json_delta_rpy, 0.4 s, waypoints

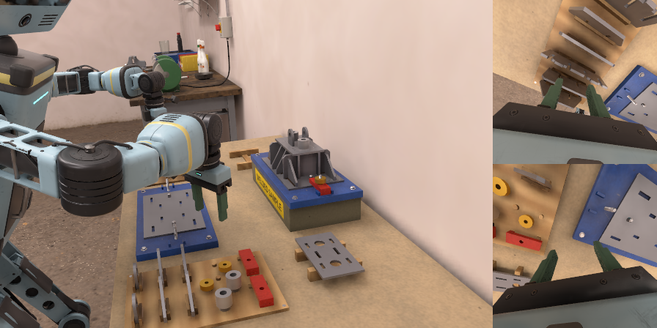R 515 -214 100, 1 10 -100, -57 82 8, 69. L 427 382 128, 0 -1 -100, 26 -96 1, 46. Base. Camera 411 -1134 536, 20 92 -33, 97 -24 -7

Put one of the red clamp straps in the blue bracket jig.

{"right": {"position": {"x": 14.7, "y": -25.1, "z": -5.6}, "rotation": {"roll": -1.6, "pitch": 2.2, "yaw": -30.3}, "grip": 0.55}, "left": {"position": {"x": 0.0, "y": -0.2, "z": 0.1}}, "base": {"forward": 0.0, "left": 0.1, "turn_left": 0.0}}
